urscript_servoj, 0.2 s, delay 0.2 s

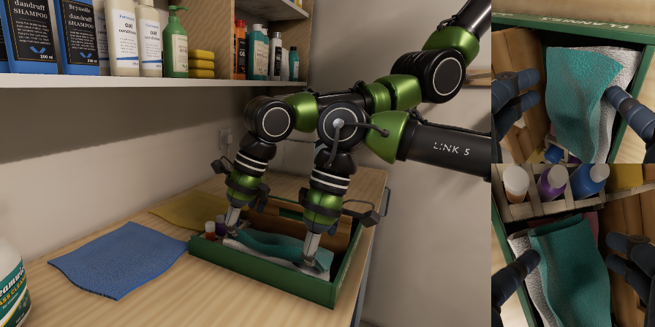R joints -44 34 50 -2 -63 136, 554 137 100, 21 -47 -86, -17 -88 44, 62, tips 0 -40 146, 12 38 147, -12 39 147. L joints -7 -15 111 -14 -89 -86, 392 149 92, 9 -46 -88, 12 89 -45, 62, tips 0 40 145, 12 -39 147, -12 -39 147. Torso joints 832. Base. Camera 300 656 386, 43 -86 -27, -89 -45 2
servoj([-0.7673, 0.5868, 0.8647, -0.0397, -1.1043, 2.3781]) # right
rq_move(130) # right
set_thumb([0.000, -0.040, 0.146]) # right
set_index([0.012, 0.038, 0.147]) # right
set_middle([-0.012, 0.039, 0.147]) # right
servoj([-0.1197, -0.2644, 1.9435, -0.2382, -1.5537, -1.5093]) # left
rq_move(129) # left
set_thumb([0.000, 0.040, 0.145]) # left
set_index([0.012, -0.039, 0.147]) # left
set_middle([-0.012, -0.039, 0.147]) # left
set_torso([0.832])
set_base([0.000, 0.000, 0.0000])

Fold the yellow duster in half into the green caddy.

servoj([-0.7644, 0.5808, 0.8845, -0.0292, -1.1106, 2.3735]) # right
set_thumb([0.000, -0.040, 0.145]) # right
set_index([0.012, 0.039, 0.147]) # right
set_middle([-0.012, 0.039, 0.146]) # right
servoj([-0.1271, -0.2680, 1.9557, -0.2480, -1.5594, -1.5040]) # left
set_thumb([0.000, 0.041, 0.145]) # left
set_base([0.000, 0.000, -0.0003])
